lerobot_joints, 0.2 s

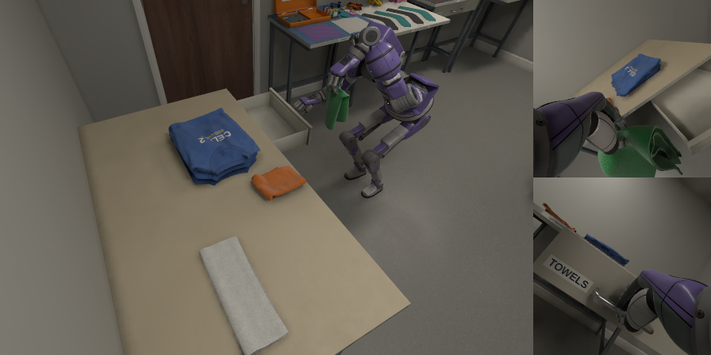R joints 45 27 -18 141 -13 -63 36, 566 -161 692, 66 0 -75, 75 0 66, 5, tips 16 42 121, 20 62 126, 4 63 125, -13 62 122. L joints 156 27 -55 75 69 -112 39, 617 147 1040, 0 0 -100, -100 1 0, 5, tips 9 -39 123, 21 -57 125, 4 -61 125, -12 -57 123. Torso joints 136. Base. Camera 1418 994 1697, -34 -59 -73, -88 48 2
{"right_j1.pos": 45.1, "right_j2.pos": 27.1, "right_j3.pos": -18.3, "right_j4.pos": 140.5, "right_j5.pos": -13.3, "right_j6.pos": -63.0, "right_j7.pos": 36.2, "right_grip.pos": 5, "right_thumb_x.pos": 15.7, "right_thumb_y.pos": 42.4, "right_thumb_z.pos": 121.2, "right_index_x.pos": 20.5, "right_index_y.pos": 61.9, "right_index_z.pos": 126.0, "right_middle_x.pos": 4.1, "right_middle_y.pos": 62.5, "right_middle_z.pos": 125.4, "right_ring_x.pos": -12.7, "right_ring_y.pos": 61.7, "right_ring_z.pos": 121.9, "left_j1.pos": 156.0, "left_j2.pos": 27.3, "left_j3.pos": -55.4, "left_j4.pos": 75.4, "left_j5.pos": 68.9, "left_j6.pos": -112.4, "left_j7.pos": 39.5, "left_grip.pos": 5, "left_thumb_x.pos": 9.3, "left_thumb_y.pos": -39.1, "left_thumb_z.pos": 122.7, "left_index_x.pos": 21.4, "left_index_y.pos": -57.1, "left_index_z.pos": 124.6, "left_middle_x.pos": 4.3, "left_middle_y.pos": -61.3, "left_middle_z.pos": 125.0, "left_ring_x.pos": -12.3, "left_ring_y.pos": -57.2, "left_ring_z.pos": 122.7, "t1.pos": 135.7, "forward.pos": 0.0, "left.pos": 0.0, "turn_left.pos": 0.0}

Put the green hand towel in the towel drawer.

{"right_j1.pos": 45.1, "right_j2.pos": 26.8, "right_j3.pos": -18.5, "right_j4.pos": 139.8, "right_j5.pos": -13.4, "right_j6.pos": -62.9, "right_j7.pos": 36.4, "right_grip.pos": 0, "right_thumb_x.pos": 18.5, "right_thumb_y.pos": 63.5, "right_thumb_z.pos": 110.7, "right_index_x.pos": 20.4, "right_index_y.pos": 44.7, "right_index_z.pos": 119.0, "right_middle_x.pos": 4.1, "right_middle_y.pos": 54.9, "right_middle_z.pos": 122.4, "right_ring_x.pos": -12.3, "right_ring_y.pos": 57.8, "right_ring_z.pos": 120.9, "left_j1.pos": 156.1, "left_j2.pos": 27.1, "left_j3.pos": -55.4, "left_j4.pos": 75.0, "left_j5.pos": 68.8, "left_j6.pos": -112.3, "left_j7.pos": 39.3, "left_grip.pos": 0, "left_thumb_x.pos": 17.6, "left_thumb_y.pos": -56.8, "left_thumb_z.pos": 116.0, "left_index_x.pos": 19.9, "left_index_y.pos": -48.3, "left_index_z.pos": 121.6, "left_middle_x.pos": 4.4, "left_middle_y.pos": -55.2, "left_middle_z.pos": 122.6, "left_ring_x.pos": -12.9, "left_ring_y.pos": -55.6, "left_ring_z.pos": 121.5, "t1.pos": 135.6, "forward.pos": -0.1, "left.pos": 0.1, "turn_left.pos": 0.0}
